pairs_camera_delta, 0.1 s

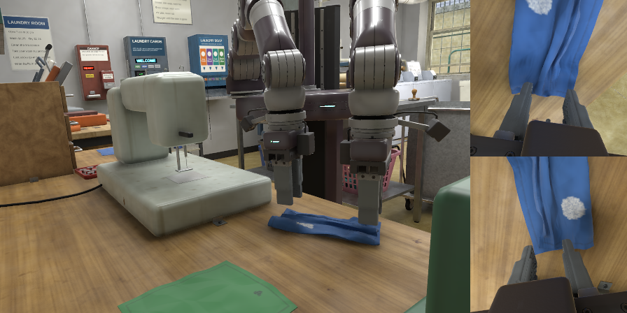R 101 70 616, 8 98 20, -53 21 -82, 34. L 219 88 539, 6 98 20, 48 -20 85, 40. Camera 1029, -6 -98 -21

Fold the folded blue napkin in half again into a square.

R: position x=+1 y=-10 z=+1 rotation rx=+0.2 ry=+0.0 rz=+0.0 | L: position x=+1 y=-9 z=+2 rotation rx=+0.1 ry=+0.0 rz=-0.1
